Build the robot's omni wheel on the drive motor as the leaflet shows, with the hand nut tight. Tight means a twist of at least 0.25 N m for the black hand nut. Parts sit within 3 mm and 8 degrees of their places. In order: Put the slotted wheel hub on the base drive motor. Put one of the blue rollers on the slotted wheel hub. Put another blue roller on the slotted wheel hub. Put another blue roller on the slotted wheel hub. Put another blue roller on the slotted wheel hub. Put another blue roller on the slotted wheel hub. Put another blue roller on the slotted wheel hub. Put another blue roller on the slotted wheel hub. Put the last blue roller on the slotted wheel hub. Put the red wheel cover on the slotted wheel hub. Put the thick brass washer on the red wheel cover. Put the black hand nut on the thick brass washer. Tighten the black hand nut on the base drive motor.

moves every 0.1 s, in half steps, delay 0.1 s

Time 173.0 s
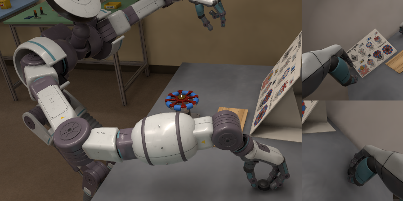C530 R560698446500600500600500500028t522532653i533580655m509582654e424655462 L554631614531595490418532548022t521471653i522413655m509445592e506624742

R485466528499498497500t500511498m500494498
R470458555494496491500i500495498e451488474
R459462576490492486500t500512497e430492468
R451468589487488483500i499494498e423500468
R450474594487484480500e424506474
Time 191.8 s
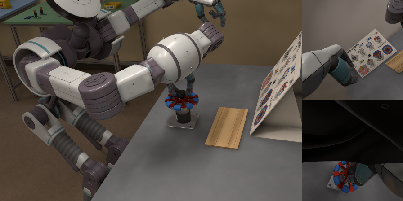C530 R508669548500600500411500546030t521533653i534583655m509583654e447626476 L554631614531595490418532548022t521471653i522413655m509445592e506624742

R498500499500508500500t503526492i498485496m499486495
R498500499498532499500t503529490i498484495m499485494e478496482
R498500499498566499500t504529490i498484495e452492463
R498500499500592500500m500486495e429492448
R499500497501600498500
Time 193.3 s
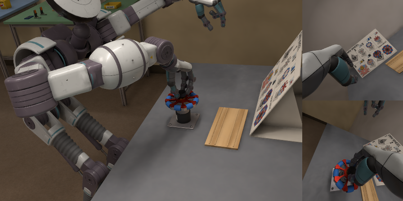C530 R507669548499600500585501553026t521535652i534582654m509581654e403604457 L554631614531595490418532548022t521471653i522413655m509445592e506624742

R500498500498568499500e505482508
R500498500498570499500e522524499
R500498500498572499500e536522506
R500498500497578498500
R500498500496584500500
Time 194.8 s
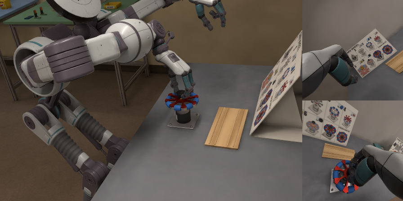C530 R507669548500600499577500436031t523531653i534583654m509582654e426595470 L554631614531595490418532548022t521471653i522413655m509445592e506624742

R498500499502398501500t499497499i500505500m500506499e405546433
R498500499503404499500t498496499i500505500m500506500e412544445
R500500500503410499500t498496500e422530455
R500500500504418500500t499498501
R501500498504424500500i499501500e458536473
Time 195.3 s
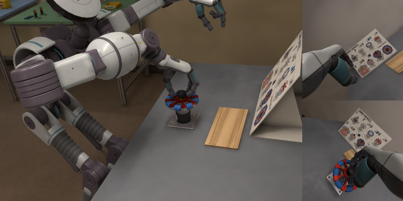C530 R507669548499600498599501514041t521526653i534588654m509588654e407603458 L554631614531595490418532548022t521471653i522413655m509445592e506624742

R501500498506426499500t500501500
R503500499506428499500
R503500499504428500500e502542489
R503500499503428499500
R503500499503426499500
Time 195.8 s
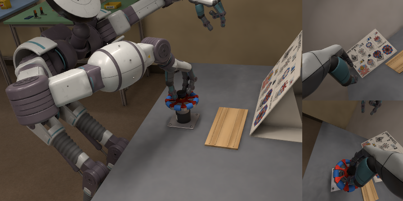C530 R507669548500600499569501572041t521527653i533589654m509589654e405614455 L554631614531595490418532548022t521471653i522413655m509445592e506624742

R503500499502424501500e543548506
R502500501502418501500
R503500502502408501500
R503502502501402503500e589540535
R503500502501400503500e596522546
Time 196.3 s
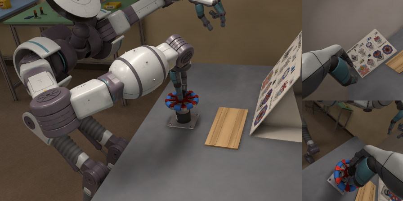C530 R507670548501600499498501600041t521527653i533589654m509589654e421627459 L554631614531595490418532548022t521471653i522413655m509445592e506624742

R502498504501398503500
R502498504501396503500e593496559
R502502504499396502500t500503500i500497500m500496500e590480564
R503498502499398502500t500504500i500496500
R502498504499428502500t500504500i500496500m500495500
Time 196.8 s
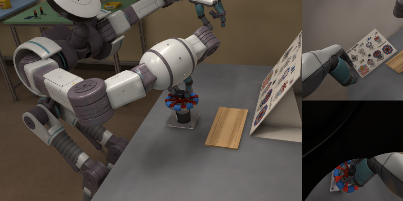C530 R507669548501600500419500558036t521529653i533586654m509586654e443627473 L554631614531595490418532548022t521471653i522413655m509445592e506624742

R501500503498468503500t500504500i500496500m500495500
R500500500t500499500i500496500
Ri500496500m500499500
Ri500496500m500501500
R502500501501504498500i500496500e497490498
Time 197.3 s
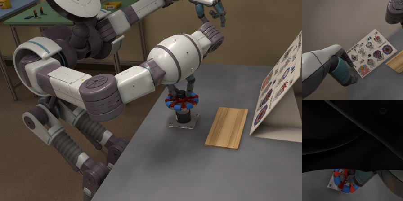C530 R507669548499600499411500546032t521529653i534581655m509583654e447628476 L554631614531595490418532548022t521471653i522413655m509445592e506624742

R502500501501510498500t501508499i500497499m500496499
R500500500501538498500t501518496i499493498m500491497
R500502500500574500500t502528492i498487496m499486495e448504458
R500500500500594500500t503530490i498486495m499486494e427494447
R500500500501600498500i498485495m499485494
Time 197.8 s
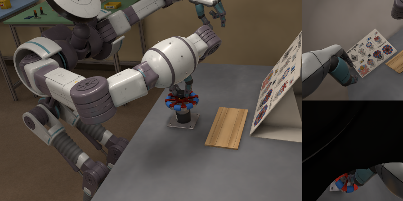C530 R507669548499600498442501581027t521533652i534580654m509581654e437626469 L554631614531595490418532548022t521471653i522413655m509445592e506624742

R500500500502600497500t503529491m499484494e406490443
R501500498502600497500e401478447
R501500498502600497500
R501500498502598497500e409462464
R501500498502590497500
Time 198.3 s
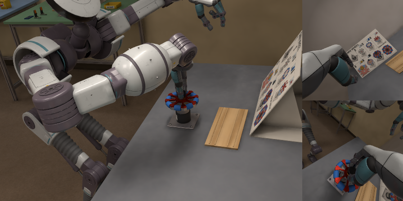C530 R507669548499600498529502596026t522533653i535580654m509581654e414619457 L553631614531595490418532548022t521471653i522413655m509445592e505624742

R501500498502582497500e434448484
R501500498502576497500
R499500497500570496500e462438504
R499498497499568497500
R500500500499568497500e492462509
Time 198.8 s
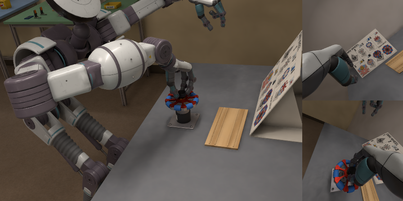C530 R507669549499600500584501555026t522533653i535580654m509581654e403604457 L554631614531595490418532548022t521471653i522413655m509445592e506624742

R500500500498568499500e510510499
R500500500498572499500e527536495
R501500498498576499500
R501498498498582499500
R500500500498590499500
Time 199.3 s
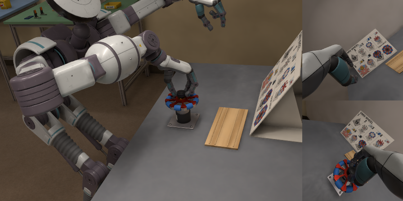C530 R507670548500600501598500481026t522533653i535580654m509581654e411605459 L554631614531595490418532548022t521471653i522413655m509445592e506624742

R500500500498596499500e584452555
R501498498497598501500
R501500498497600501500e596458572
R501498498497594501500t501523494i498489497m500489496
R500498500496558502500t500508498i499497499m500496499
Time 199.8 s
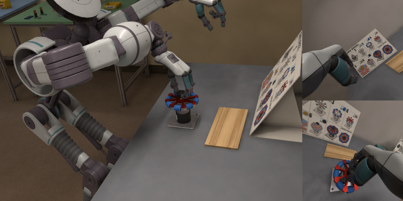C530 R507670548501600501555501416026t522533653i535579654m509580654e433596474 L554631614531595490418532548022t521471653i522413655m509445592e506624742

R500498500496512502500t501500500i500501500m500501500
R498500499499458502500t501500500e466498476
R498500499499418502500t501500500i500501500m500501500
R497500498500400500500i500501500m500501500e407534430
R498502499503398499500t499499499i500503500m500503500
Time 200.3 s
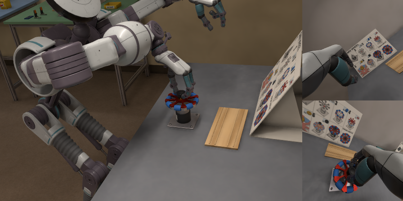C530 R507669548499600499583500444031t523530653i535582654m509582654e424599468 L553631614531595490418532548022t521471653i522413655m509445592e505624742

R498500499503402499500t499496500i500507500m500506500e406546439
R498500499503408499500t499496500i499507500e416530454
R500500500503414499500t499498500i499505500m500504500e430520465
R500500500504420500500i499501500
R500498500504426500500
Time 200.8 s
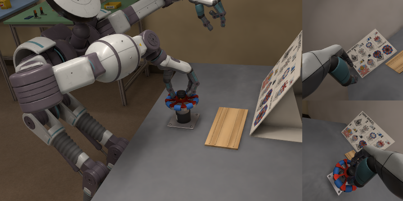C530 R507670548499600498598501522041t522527653i534589654m509589654e406606457 L553631614531595490418532548022t521471653i522413655m509445592e505624742

R501500498506428499500
R503500499504428500500
R503500499504428500500e510542495
R503500502503428499500
R502500501503426499500
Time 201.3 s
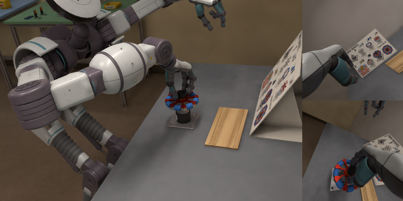C530 R507670548500600499564501577041t522527653i533589654m509589654e406617455 L554631614531595490418532548022t521471653i522413655m509445592e506624742

R502500501503422502500e552550511
R502500501502412504500
R503500502501406503500e584540532
R503500502502400501500e590530540
R502500504501398503500e594516550
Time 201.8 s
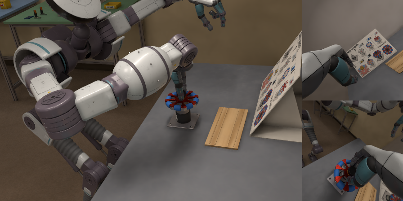C530 R507670548501600500489501599041t522527653i533589654m509589654e424629460 L554631614531595490418532548022t521471653i522413655m509445592e506624742

R502500504501398503500e594502557
R502500504499398502500t500502500i500498500m500498500e589492558
R501502503499398502500t500504500i500496500m500495500e583492560
R502500504498410503500i500496500e567478554
R502496504498446503500t500504500i500496500m500495500
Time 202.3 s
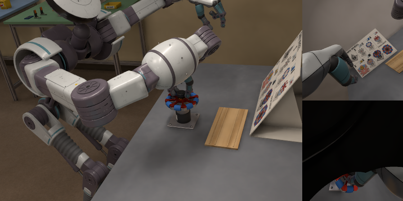C530 R507670548501600501415500553034t522530653i533585654m509585655e444627474 L554631614531595490418532548022t521471653i522413655m509445592e506624742

Ri500496500m500495500
Rt500503500i500496500m500495500
Rt500498500i500499500m500495500
R500500500500502500500t501508498i500497499m500497498
R501502498501506498500t502520495i499491497m500492496
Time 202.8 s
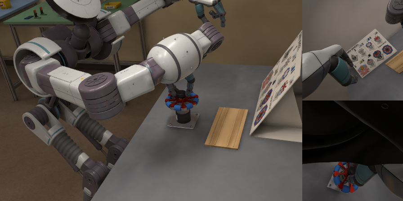C530 R507669548500600500411500546030t522531653i534582654m509580655e446626476 L554631614531595490418532548022t521471653i522413655m509445592e506624742

R501502498501522498500t503531491i498486496m499487494e482494487
R501500498500556500500i498486496m499486494
R500500500500586500500t503529491i498485496m499485494e436492452
R498500499501600498500
R498500499502602497500e407488441
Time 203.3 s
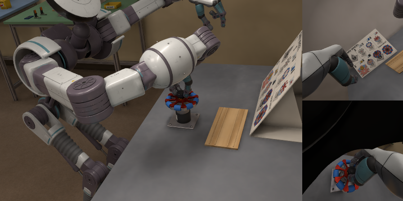C530 R507669548500600498449501586026t521534653i534581654m508580654e435625468 L554631614531595490418532548022t521471653i522413655m509445592e505624742

R499500497502600497500
R499500497502600497500e407480453
R501500498504598498500e407466460 Le501500498
R501500498504594498500
R499500497502586497500e428444483
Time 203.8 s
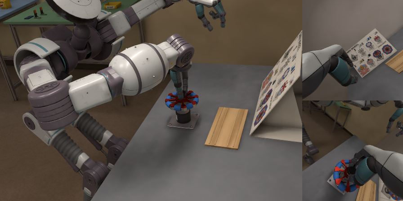C530 R507669548499600499536501593026t521534653i534582654m508579654e412616457 L554630614531595489418532548022t521471653i522413655m509445592e505624742

R498500499500578496500
R498500499500572496500
R498500499499568497500e468440506
R498500499501566498500e482450510
R500500500499568497500e499494502
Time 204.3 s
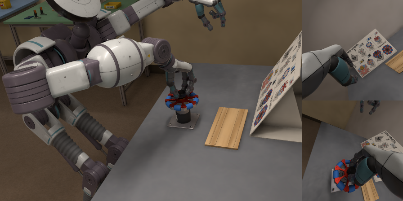C530 R507670548499600500586501551026t521534653i534582654m508580654e403602457 L554631614531595490418532548022t521471653i522413655m509445592e505624742

R500500500498572499500e516532493
R500500500498574499500t504529490
R500500500498578499500
R500500500497582498500
R500500500498588499500e573460546
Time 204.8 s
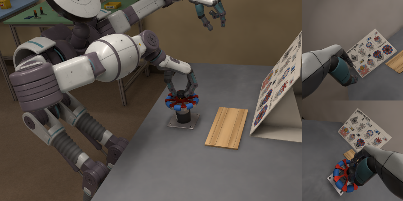C530 R507670548500600501597500476026t522534653i534582654m508580654e411602460 L554631614531595490418532548022t521471653i522413655m509445592e506624742

R502500501497594501500
R502500501497598501500e596448572
R503500499496600502500i498484495m500487495
R503498499496584502500t502518495i499491497m500492497
R501500498496544502500t500504500i500499500m500499500
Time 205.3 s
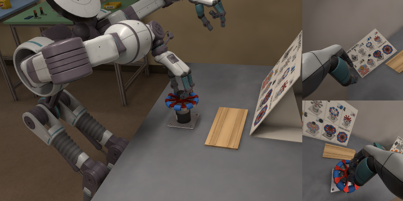C530 R507670548501600501552501415026t521533653i534581654m508579654e433593476 L554631614531595490418532548022t521471653i522413655m509445592e506624742

R501500498497496501500t501500500i500501500m500501500e503494507
R500500500497446501500i500502500e459500472
R500500500499412502500t501501499i500502500m500501500
R498500499499398502500t500500499i500502500m500501500e408540428
R498500499502398501500t499497500i500504500m500504500
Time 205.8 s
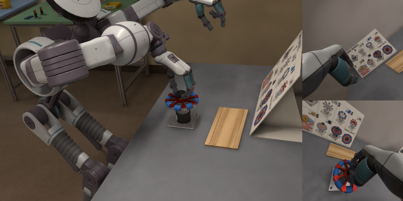C530 R507670548499600499590500456032t522531653i534584654m508581654e422597467 L554631614531595490418532548022t521471653i522413655m509445592e505624742

R500500500503404499500t499495500i500505500m500509500e410544441
R500500500504408498500t499495500m501509499e417530455
R500498500504416498500t499498500m501505500
R500498500504422498500m501500500e454528476
R501500498503426499500t500501501
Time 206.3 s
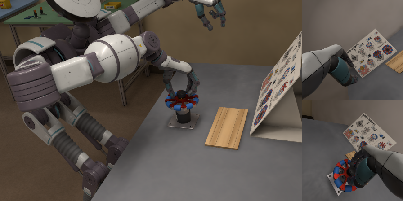C530 R507670548500600499595500532042t521526653i534589654m509589654e405605457 L553631614531595490418532548022t521471653i522413655m509445592e505624742

R503500499503428499500
R503500499503428499500t500501500
R503500499503428499500
R503500499503426502500
R502500501502424501500e542548505
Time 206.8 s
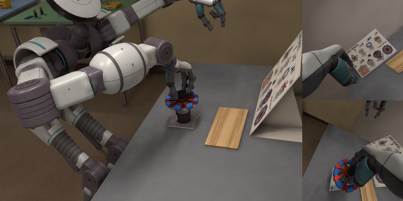C530 R507670548500600499556501583041t521527653i534589654m509589654e407617455 L553631614531595490418532548022t521471653i522413655m509445592e506624742

R502500501502418501500
R503500502502410501500e570542523
R503500502501404503500 Le500500500
R503498502501400503500
R502502504501398503500e597524549
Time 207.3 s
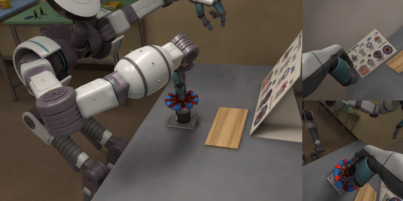C530 R507670548501600500484500599041t521527653i534589654m509589654e425628461 L553631614531595490418532548022t521471653i522413655m509445592e506624742

R503498502499396502500e594502557 Le500498500
R501498503499396502500t500503500i499497500m500497500e589486561
R501496506499398502500t500504500i499495500m500496500e583478564
R501500503499420502500t500504500m500496500
R503498502497458501500t500504500i500495500m500496500
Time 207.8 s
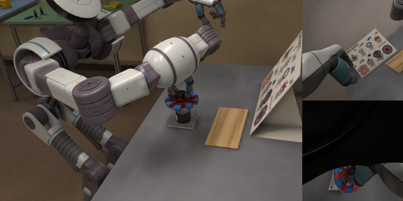C530 R507669548501600501414500551034t521531653i533585654m509585654e445627475 L554631614531595490418532548022t521471653i522413655m509445592e506624742

Rt500503500i500496500m500496500
Rt500499500i500495500m500501500
Rt501509498i500496499m499496499
R500500500500504500500t502521494i499491497m499491496
R500500500502508501500t502524493i499491496m499489496
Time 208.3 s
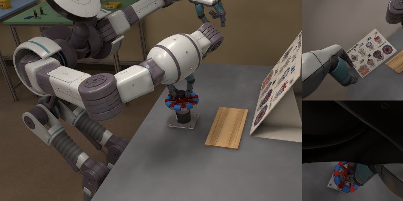C530 R507670548500600500412501547028t522533653i534581654m509583654e446627476 L554631614531595490418532548022t521471653i522413655m509445592e506624742

R500500500502532501500t502520495i499492498m500491497
R500498500500566500500t502521495i499491498m500490497e452494463
R498498499500592500500t502522494i498489497m500489496
R498500499501600498500t502525493i498487497m499487496e416494442
R500500500501600498500t503528491i498486496m499485495e406484443
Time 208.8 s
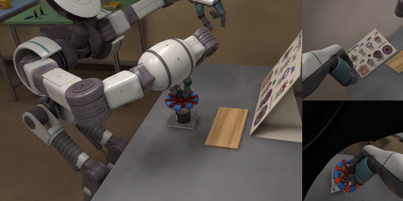C530 R507670548499600499454501589027t521535653i534581654m509583654e433626466 L554631614531595490418532548022t521471653i522413655m509445592e506624742

R500500500501600498500
R500500500502600497500e404476454
R498500499502598497500
R500500500502592497500e420456473
R500500500502582497500
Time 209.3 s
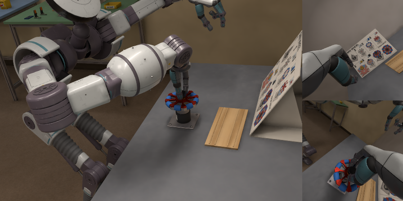C530 R507670548499600499541502591026t522534653i534581654m509582654e412617456 L554631614531595490418532548022t521471653i522413655m509445592e505624742

R498498499502574497500e447440495
R499498497501570498500t503529490
R500498500499568497500
R500498500499566497500
R500500500499568497500e504488505
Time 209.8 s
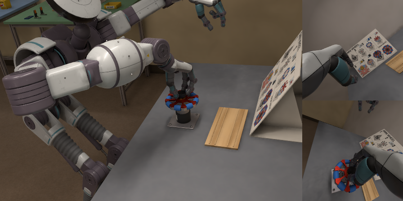C530 R507670548500600500591500542026t522535653i535581654m508582654e403603457 L553631614531595490418532548022t521471653i522413655m509445592e506625742

R500500500498572499500e524530499
R500498500498574499500e539526506
R502498501500580500500
R502498501498586499500i497486495e566466537
R502498501497594501500e581450551
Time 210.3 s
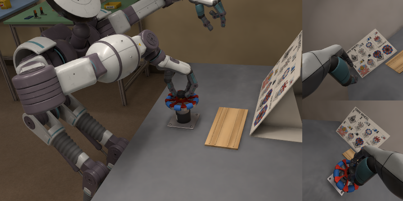C530 R507670548500600501595500470026t522535653i534581654m508582654e413604460 L553631614531595490418532548022t521471653i522413655m509445592e506624742

R503498499496598502500
R501498498496600502500e597456571
R501498498496600502500t502526491i498487496m500488495e594460576
R501498498496570502500t501512497i499494499m500495498
Rt500501500i500501500m500501500
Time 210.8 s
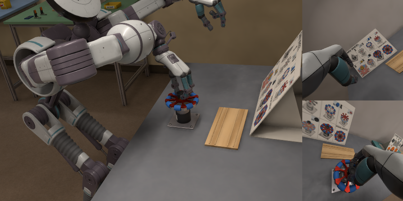C530 R507670549501600501550501413027t521534653i534580654m509582654e434595476 L554631614531595490418532548022t521471653i522413655m509445592e506624742

R499498497497476501500t501500500
R498498499499430502500t501500500i500502500m500501500e441516451
R497500498499404502500m500501500
R497502498500398500500t499500499i500503500m500502500e403540429
R498502496503400499500t498496499i500506500m500505500
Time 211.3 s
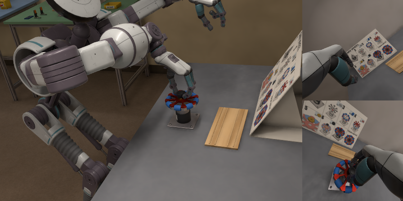C530 R507670549500600499589500454032t523531653i534583654m508584654e421600466 L554631614531595490418532548022t521471653i522413655m509445592e506624742

R499500497503406499500t498496499e413536450
R498500499503412499500t499497500e426524463
R500500500503418499500
R500500500504424500500t500500501
R501500498504428500500m501501500e477536483
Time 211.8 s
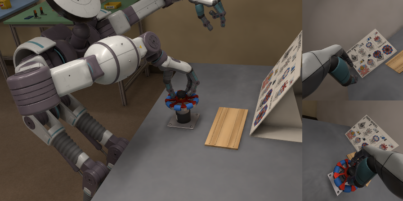C530 R507670548500600498595500530041t522527653i534588654m508588654e405608456 L554631614531595490418532548022t521471653i522413655m509445592e506624742

R501500498504428500500
R501502498502428501500
R501502498502428501500
R502502501503426502500e534546502
R502500501503424502500
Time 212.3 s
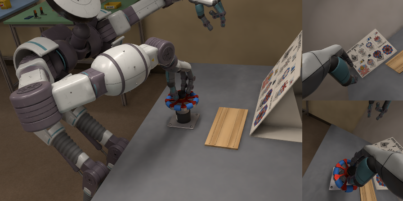C530 R507670548501600499551500586041t522527653i534588654m509589654e408619455 L554631614531595490418532548022t521471653i522413655m509445592e506624742

R502500501502416501500
R502502501501406503500e580548527
R503500502501400503500e591532539 Le500502500
R502500504501398503500
R501496506501398503500e597510556
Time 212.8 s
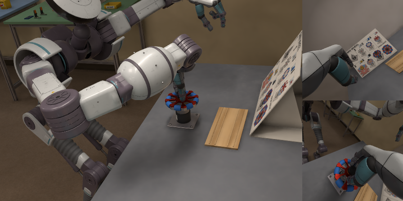C530 R508670548502600500476501597041t522527653i534588654m509589654e427629462 L554631614531595490418532548022t521471653i522413655m509445592e506624742

R500502504500396504500t500502500m500499500e594488561
R502498504498396503500t500505500i500496500m500495500
R501500503498402503500t500505500e578478561
R501500503499434502500t500505500i500496500m500495500
R501498503499472502500t500505500i500496500m500495500
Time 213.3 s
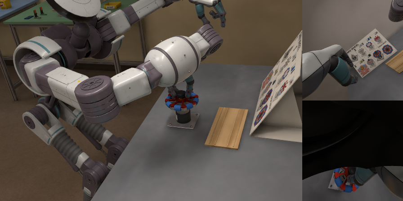C530 R508670548501600500412501547031t522532654i534584654m509584654e445626475 L554631614531595490418532548022t521471653i522413655m509445592e505624742

Rt499499500i500496500m499500500
Rt499504499i499499500m500498499
Rt501517495i499495498m499493497
R499500502500506500500t502528492i498490497m499488496e497490498
R499498502500516500500t502528492i498489497m499488496
